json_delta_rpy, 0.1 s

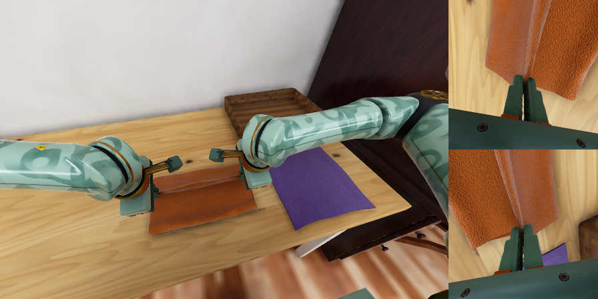R 451 -140 860, 34 1 -94, 94 -2 34, 4. L 454 106 859, 34 -2 -94, -94 2 -34, 5. Base. Head -14 46. Camera 206 -20 1238, 68 -17 -72, -25 -97 0

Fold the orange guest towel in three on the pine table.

{"right": {"position": {"x": -6.9, "y": -0.1, "z": -5.8}, "rotation": {"roll": 0.0, "pitch": -0.3, "yaw": 0.0}, "grip": 0.02}, "left": {"position": {"x": -6.8, "y": 0.5, "z": -5.7}, "rotation": {"roll": -0.1, "pitch": -0.4, "yaw": 0.0}}}
